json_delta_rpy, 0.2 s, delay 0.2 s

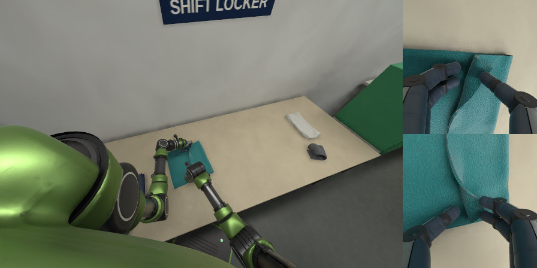R 409 174 835, 54 -9 -84, 65 -60 48, 27, tips 0 -23 146, 12 21 147, -12 21 146. L 563 325 834, 45 -19 -87, 63 -63 46, 27, tips 0 22 145, 12 -21 146, -12 -21 147. Base. Head 22 52. Camera 102 30 1686, 57 23 -79, 37 -93 0

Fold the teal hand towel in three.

{"right": {"position": {"x": -4.2, "y": 3.8, "z": -1.1}, "rotation": {"roll": 3.1, "pitch": 5.4, "yaw": -0.5}, "grip": 0.23, "thumb": {"thumb_x": 0.0, "thumb_y": -1.2, "thumb_z": 0.0}, "index": {"index_x": 0.0, "index_y": 0.9, "index_z": 0.1}}, "left": {"position": {"x": -4.2, "y": 3.8, "z": -1.3}, "rotation": {"roll": 3.4, "pitch": 4.8, "yaw": -0.5}, "grip": 0.23, "middle": {"middle_x": 0.0, "middle_y": -0.9, "middle_z": 0.1}}}
